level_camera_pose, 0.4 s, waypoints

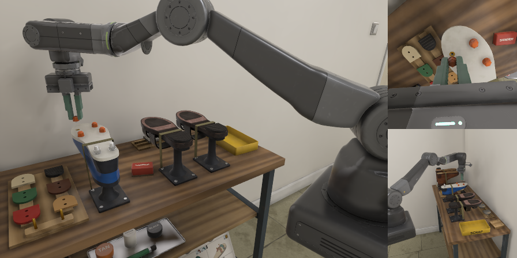R -345 250 724, 0 100 0, 99 0 15, 14. Base. Camera 452, 0 37 93, 100 -1 0
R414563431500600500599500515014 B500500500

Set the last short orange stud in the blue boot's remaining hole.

R414568431500600500599500515009
